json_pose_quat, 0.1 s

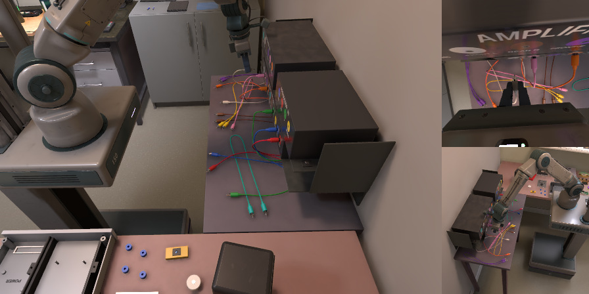R 539 363 938, 21 1 -98, 2 -100 -1, 11. Base. Camera 476 -540 1427, -4 71 -70, 100 1 -4
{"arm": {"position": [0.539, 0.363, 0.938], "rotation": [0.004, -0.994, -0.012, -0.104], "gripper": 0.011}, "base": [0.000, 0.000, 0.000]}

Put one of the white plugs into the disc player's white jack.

{"arm": {"position": [0.563, 0.363, 0.936], "rotation": [0.000, -0.994, -0.012, -0.106], "gripper": 0.000}}
